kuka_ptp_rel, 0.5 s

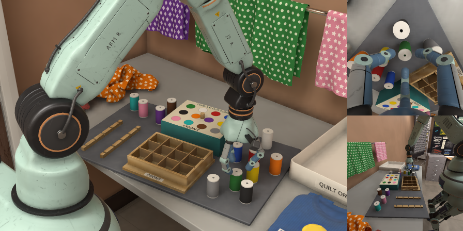R joints 19 30 115 5 28 -143, 406 -149 870, 1 0 -100, -49 87 -1, 44, tips 0 -30 147, 26 15 147, -26 15 147. Torso joints 286. Base. Camera -447 -712 1603, 64 59 -50, 68 -74 0

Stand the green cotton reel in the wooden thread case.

PTP_REL {A1 -0.25, A2 3.09, A3 -0.37, A4 0.42, A5 -2.72, A6 -0.23}
GRIP(33.7)
SET_thumb({thumb_x 0.0, thumb_y 5.1, thumb_z 0.0})
SET_index({index_x -4.7, index_y -2.5, index_z 0.1})
SET_middle({middle_x 4.2, middle_y -2.1, middle_z 0.1})
